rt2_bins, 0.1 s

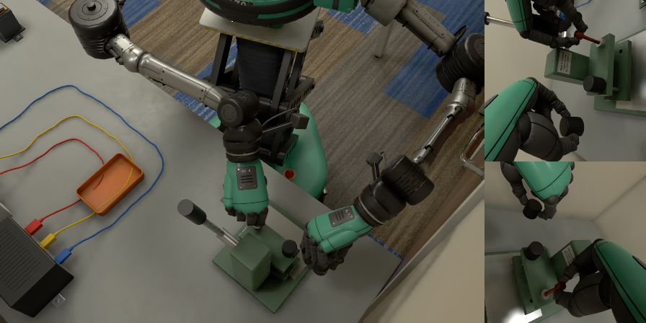R 536 184 142, 6 3 -100, 90 44 7, 1, tips 15 35 124, 16 57 125, 7 45 63, -10 42 56, -22 42 51. L 583 324 142, 47 9 -88, -35 93 -10, 13, tips 15 -27 124, 16 -65 126, 7 -45 63, -10 -43 57, -22 -42 51. Base. Camera 853 309 958, -45 -20 -87, -35 94 -4

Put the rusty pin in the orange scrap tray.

0 128 124 136 127 127 129 255 128 128 128 128 128 128 128 128 128 128 128 128 128 128 128 128 128 128 128 128 128 255 128 128 128 128 128 128 128 128 128 128 128 128 128 128 128 128 128 128
